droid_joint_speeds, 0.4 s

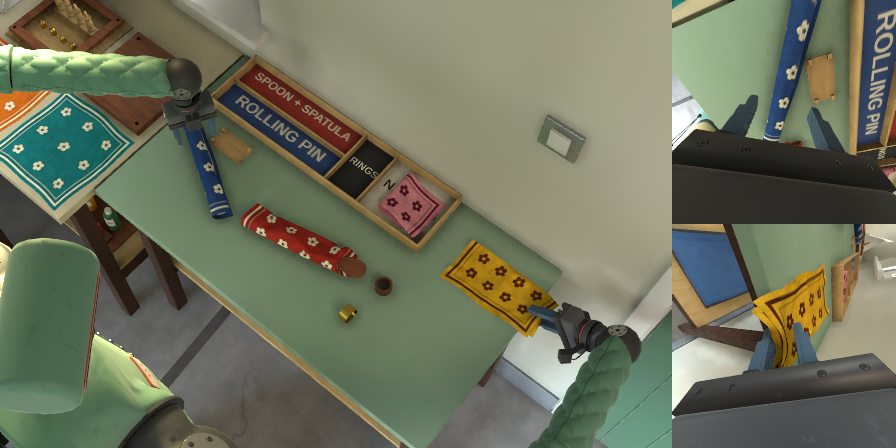R joints 53 48 -68 54 135 -77 -15, 865 -453 11, 0 85 -53, 1 53 85, 27. L joints 73 68 -90 111 78 -77 -75, 680 408 131, 0 -1 -100, 86 -50 0, 70. Torso joints 735. Base. Camera 16 -562 1809, 36 30 -88, 64 -77 0

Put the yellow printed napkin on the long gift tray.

[-0.01, 0.01, 0.01, 0.01, 0.01, 0.00, -0.01, 0.81, 0.00, 0.00, 0.00, 0.00, 0.00, 0.00, 0.00, 0.37, 0.000, 0.000, 0.000, 0.000]
